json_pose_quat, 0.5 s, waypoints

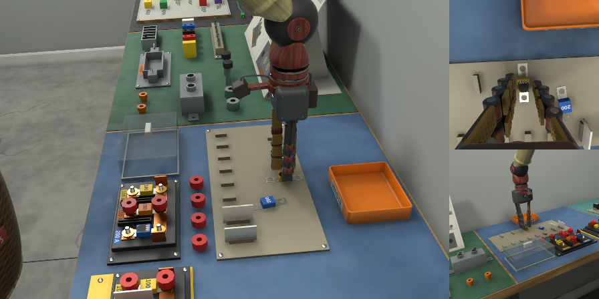R 678 214 38, 0 0 -100, 22 -98 0, 26. Camera 696 -511 583, -15 81 -57, 99 15 -4
{"arm": {"position": [0.678, 0.214, 0.038], "rotation": [0.002, 0.994, 0.110, -0.001], "gripper": 0.026}}

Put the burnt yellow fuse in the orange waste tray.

{"arm": {"position": [0.678, 0.214, 0.031], "rotation": [0.001, 0.994, 0.110, 0.002], "gripper": 0.012}}
